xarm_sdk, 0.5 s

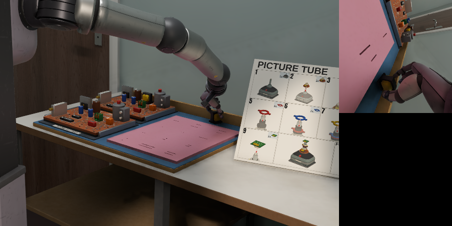R 611 -419 52, 40 -31 -86, 61 79 0, 26, tips 13 12 105, 13 66 105, 5 37 63, -9 34 55. Base. Camera -1056 -799 550, 91 30 -28, 32 -95 3
arm.set_servo_cartesian([610.6, -419.0, 51.7, 179.8, 30.2, 142.0])
arm.set_gripper_position(277)
arm.move_thumb(12.9, 12.4, 104.6)
arm.move_index(12.9, 65.9, 105.4)
arm.move_middle(5.1, 36.7, 62.6)
arm.move_ring(-8.7, 34.2, 55.3)
base.move(0.0, 0.0, 0.0)

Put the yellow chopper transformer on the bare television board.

arm.set_servo_cartesian([611.1, -419.7, 45.1, 179.8, 30.3, 142.0])
arm.set_gripper_position(278)
arm.move_thumb(13.3, 12.5, 104.6)
arm.move_index(12.9, 66.5, 105.4)
arm.move_middle(5.1, 36.7, 62.7)
arm.move_ring(-8.8, 34.2, 55.4)
base.move(0.1, 0.1, 0.0)
